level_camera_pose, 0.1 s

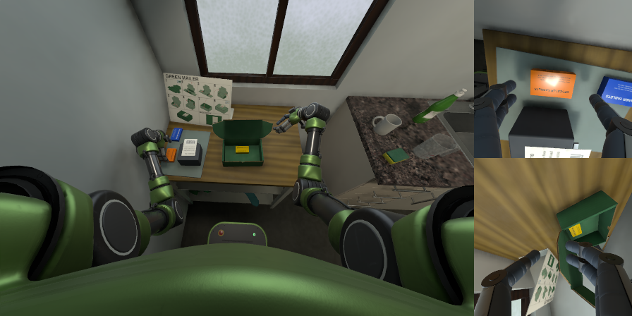R 227 694 565, -62 78 8, -33 -16 -93, 39, tips 0 -28 146, 12 28 146, -12 28 146. L -401 789 464, -1 100 0, 0 0 100, 113, tips 0 66 145, 12 -64 147, -12 -65 147. Base. Camera 864, 0 88 47, 100 0 0
R557673391438578508467484407039t500500500i500500500m500500500 L400697366499600500500500600113t500500500i500500500m500500500 B500500500

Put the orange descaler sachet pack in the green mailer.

L400699366499600500501500600112t500497500i500502500m500502500
